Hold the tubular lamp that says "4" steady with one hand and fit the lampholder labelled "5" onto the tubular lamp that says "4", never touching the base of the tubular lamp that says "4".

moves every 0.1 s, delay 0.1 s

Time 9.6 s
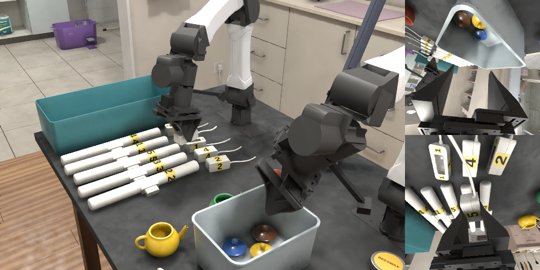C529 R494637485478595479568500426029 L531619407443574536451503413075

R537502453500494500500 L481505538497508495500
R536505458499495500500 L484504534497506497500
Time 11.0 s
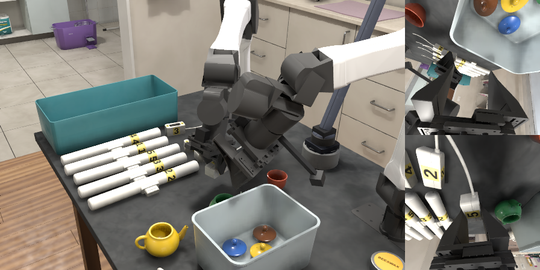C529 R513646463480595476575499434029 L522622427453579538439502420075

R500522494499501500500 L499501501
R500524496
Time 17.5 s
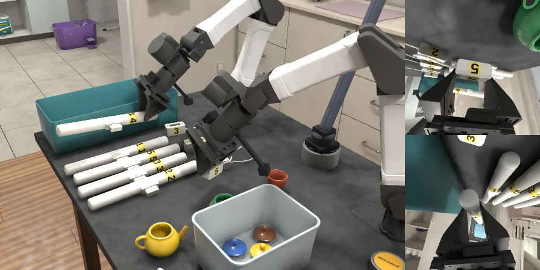C529 R459630517427559465562535430029 L501639465432570520453479414059

R517481432501465512500 L488479474502469527500
R519484434501466512500 L491474476504472525500
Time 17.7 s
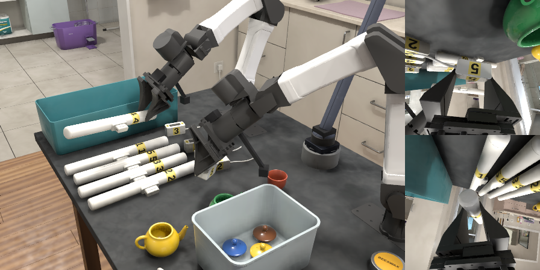C529 R462627505433555450574540446029 L499636460419558503476472407059

R521483435499468512500 L490472479505476523500
R521484443498472512500 L485475487504484516500
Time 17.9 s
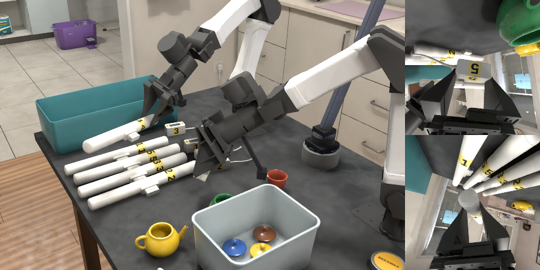C529 R466626494442553437581546464029 L497632455412546489497471404059

R520486453497476510500 L481482494502492508500
R516488466497483508500 L483489500
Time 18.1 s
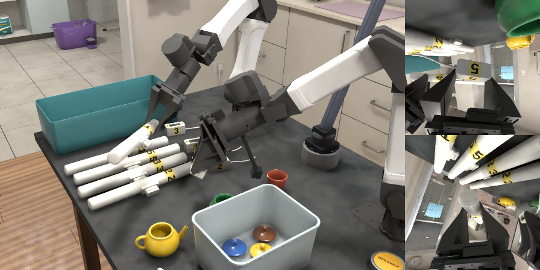C529 R471624484451549428583551478029 L494628453409538481509473404059

R511488475497488506500 L487493501
R506488483497492505500 L492496500
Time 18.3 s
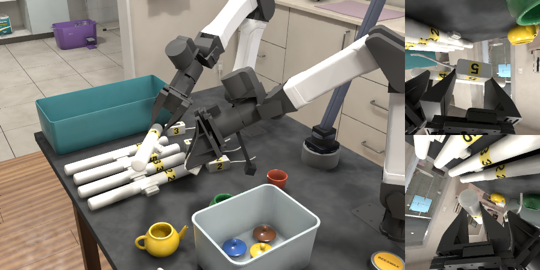C529 R474624479457548424583554487029 L492627453409537481510474404059

R501489488 L494496500
R499491491
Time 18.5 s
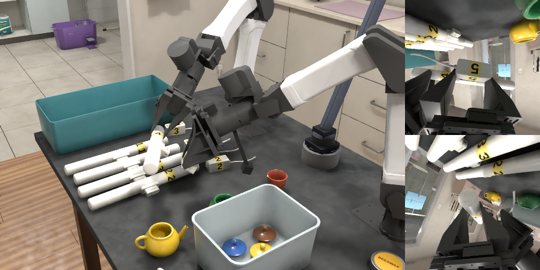C529 R475624477460547422583555490029 L491626453409537481510474404059

hold
hold
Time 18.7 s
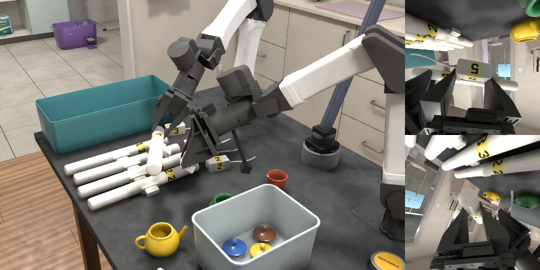C529 R475624476460547422583555491029 L490626453409537481510474404059

hold
L490493500501499503500
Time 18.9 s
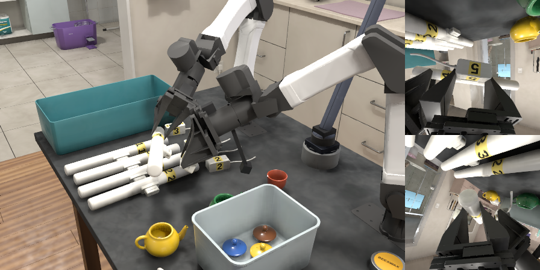C529 R475624476460547422583555491029 L490626453409537481510474404059

L483489500501498505500
L482489501501498505500
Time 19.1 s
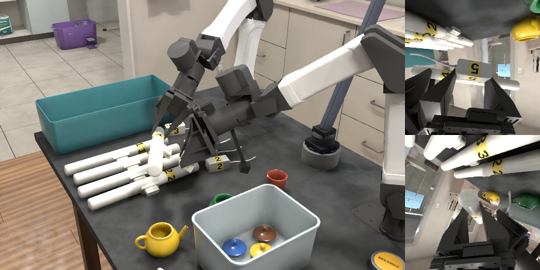C529 R475624476460547422583555491029 L488625453409535480512475404059

L486493502
L491495501500500501500
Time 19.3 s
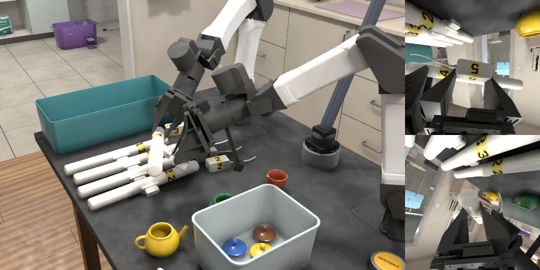C529 R475624476460547422583555491029 L485624453408534479513476404059

L493496500
R499490494
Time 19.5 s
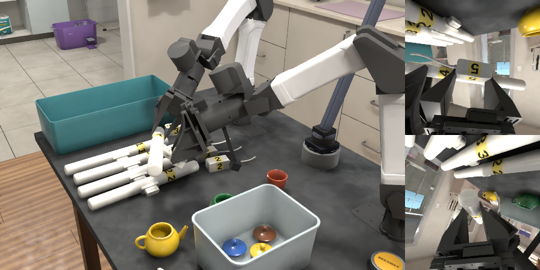C529 R475624476460547422583555491029 L484623453408534480512475404059

hold
hold
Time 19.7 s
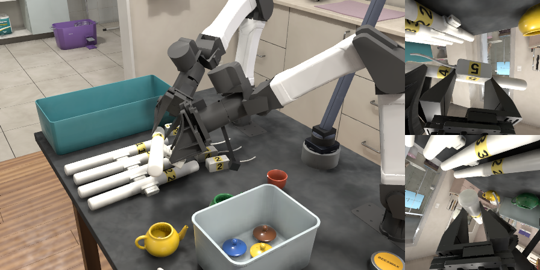C529 R475624476460547422583555491029 L484623454408534480512475404059

hold
L497498499501499499500
L497498499501498497500
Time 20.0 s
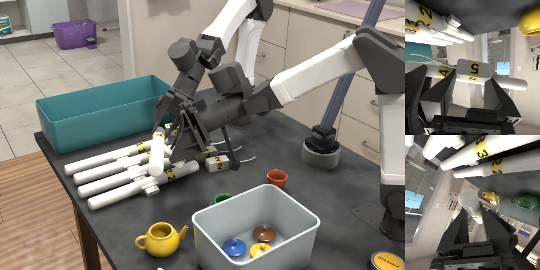C529 R475624476460547421583555491029 L484623453408534479512476404059

hold
L497497499
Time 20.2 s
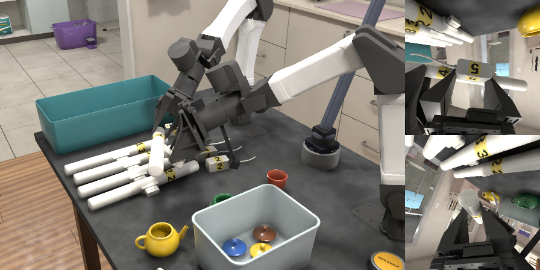C529 R475624476460547421583555491029 L484623453409537479513476404059

R499491495497498502500 L495495499501500501500
R500493495 L494492500501500502500
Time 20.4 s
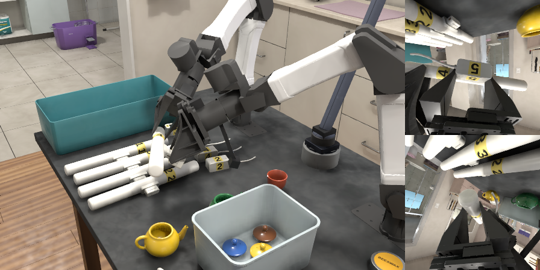C529 R475624476460547422583555491029 L483623453410537479513476404059

R503496494498496500500 L492489501502500503500
R505501496500496499500 L490486502502500505500
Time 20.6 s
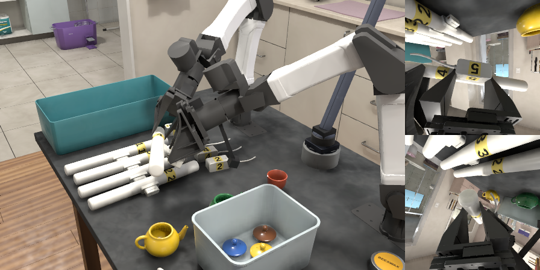C529 R475624476460547421583555491029 L483622453410537479513476404059

R514509495502492496500 L487478503503500508500
R522517495505489494500 L484469504505500511500
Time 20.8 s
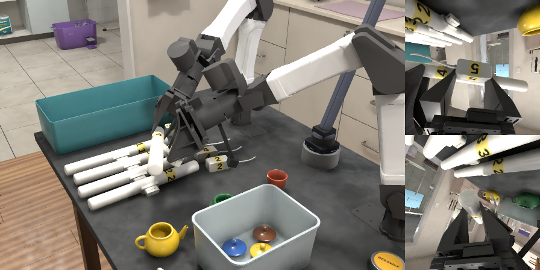C529 R475624476461547421583555492029 L483622453409537478513475404059

R531526495507486491500 L479459505507500515500
R541535497510482488500 L475448506509500519500
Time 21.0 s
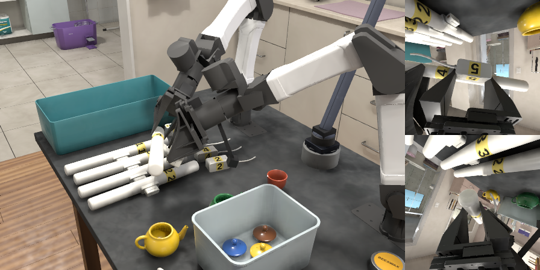C529 R476624476461547421583555492029 L482622453409536479513476404059

R550544499513479484500 L472437508510500523500
R558551502516476481500 L469429510511500526500
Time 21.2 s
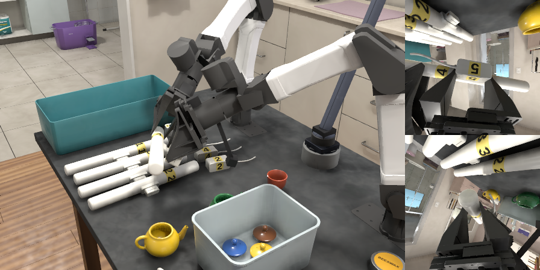C529 R476624475462546420583555493029 L482621452409536479513476404059

R559553503 L469429511512500527500
R555549504 L472431511512500526500
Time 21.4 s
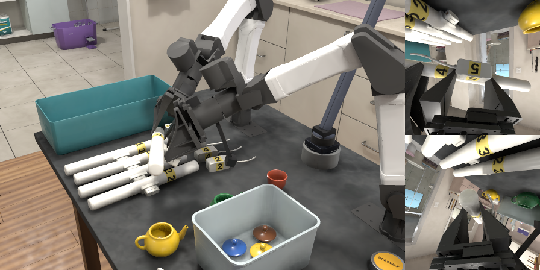C529 R476625475463547420584554493029 L481621452409536478513475404059

R541535501511483487500 L479444510510500521500
R525521499507489492500 L485461509507501514500
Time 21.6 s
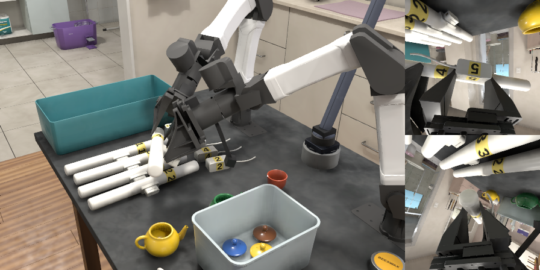C529 R475624476461547421583555492029 L481622453410537478513475404059

R510507498502495498500 L492477505504500508500
R499494498498500502500 L498489502502500503500
R497491498497501503500 L500492501501500502500
hold
R498492497
hold
L500493501501500502516
L500495501500500501500
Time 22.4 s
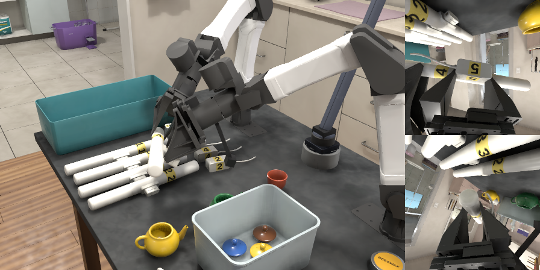C529 R475624475461547421583555492029 L481622453410537479513475404066

L503495500
L511491502
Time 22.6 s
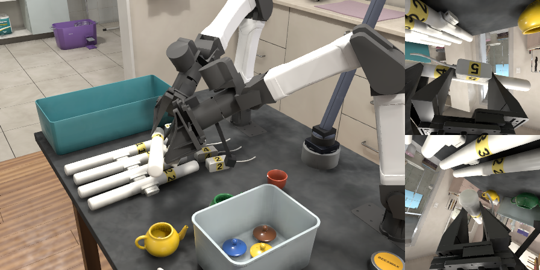C529 R475624475461547421583555492029 L482621453410537478513475404075

L519487504499501499500
L521484507492509493500
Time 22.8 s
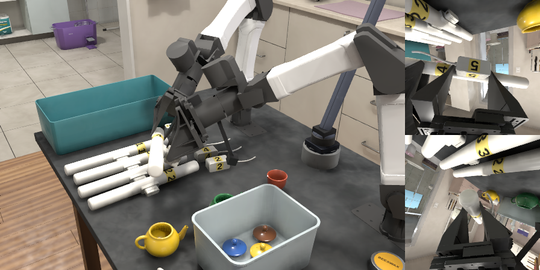C529 R475624475461547421583555492029 L485619454409537479512475404075

L516484507484518487500
L505492503477525482500
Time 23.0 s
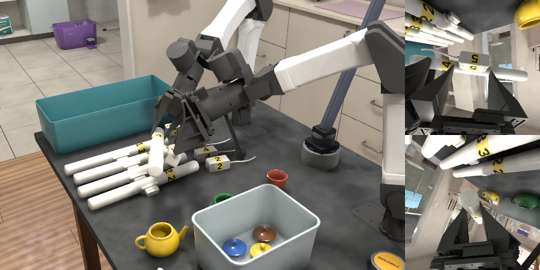C529 R475624475461547421583555492029 L488617455411542484501466406075

L496500500474530480500
L492502498475533481500
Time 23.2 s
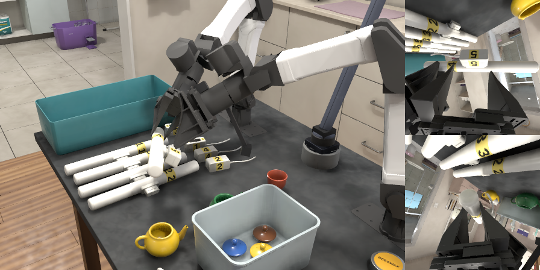C529 R475624476461548421583555493029 L487615455414551493479452415075

L493504499476535481500
L494504500478538482500
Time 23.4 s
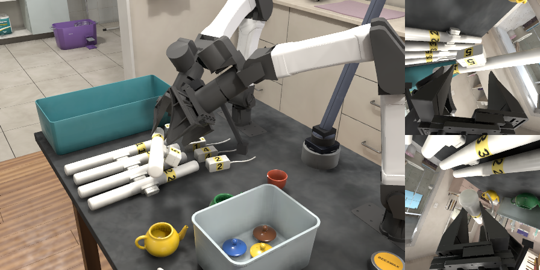C529 R475624476461548421583555493029 L486615455420560503456444430075

L495501500480539484500
L497498500484538487500
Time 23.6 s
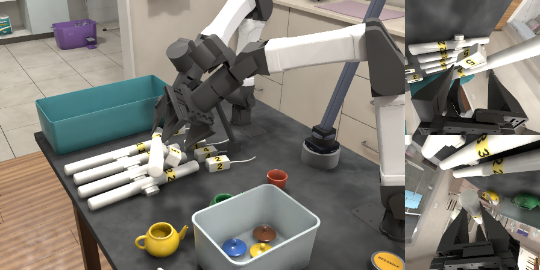C529 R475624476461548421583555493029 L484616455429569514434442453075

L499495501488536490500
L500494502492532492500
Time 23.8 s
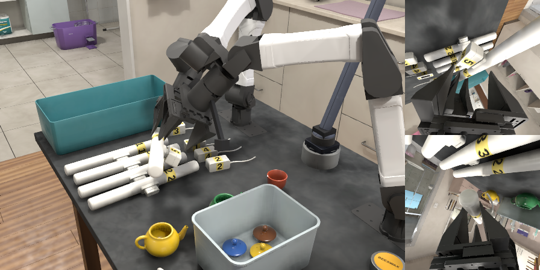C529 R475624476461548421583555493029 L484615455439576524421444476075

L501495503495526495500
L501497503497519497500
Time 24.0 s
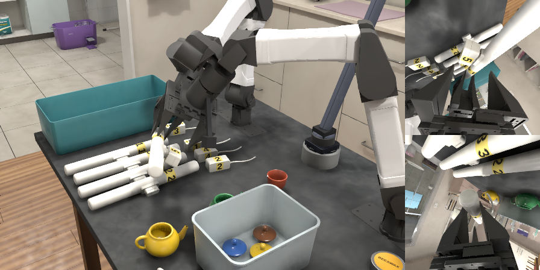C529 R475624476461548421583555493029 L484614456446578531416446492075

L502499502498513498500
L501499501499508498500
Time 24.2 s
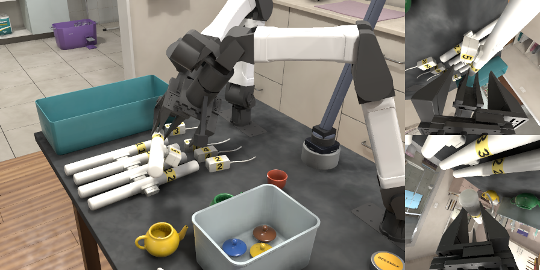C529 R475624476461548421583555493029 L485613456450579535415447501075

L501500501499504499500
hold
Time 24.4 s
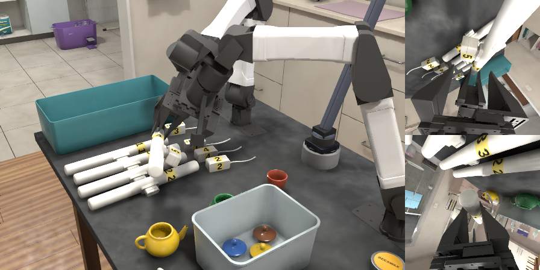C529 R475624476461548421583555493029 L485613457452580536415447504075

L500501499500501499500
hold
